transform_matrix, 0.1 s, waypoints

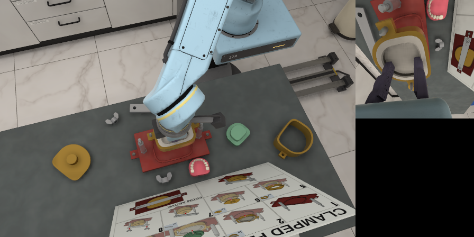R 492 -355 129, -1 0 -100, 100 1 -1, 37. Camera 688 -409 708, -38 12 -92, 27 96 1
matrix: -0.007 1.000 -0.008 0.492 1.000 0.007 0.004 -0.355 0.004 -0.008 -1.000 0.129; gripper: 0.037

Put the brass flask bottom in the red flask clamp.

matrix: 0.001 1.000 -0.007 0.496 1.000 -0.001 0.001 -0.359 0.001 -0.007 -1.000 0.101; gripper: 0.043
